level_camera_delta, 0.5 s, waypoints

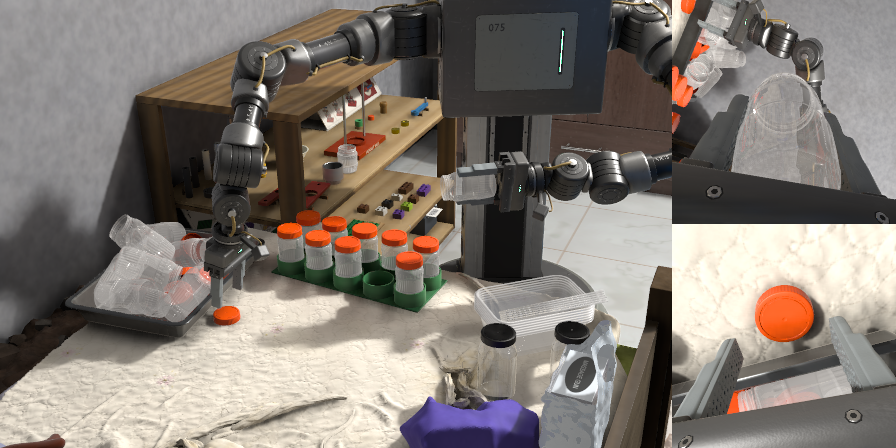R -262 859 1469, -14 99 5, -43 -1 -90, 68. L 216 655 1490, -99 0 -11, 2 -98 -20, 54. Base. Camera 923, -2 44 90, 100 5 0

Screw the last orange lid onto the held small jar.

R494550502506496511500 L500500500500500500491 B500500500
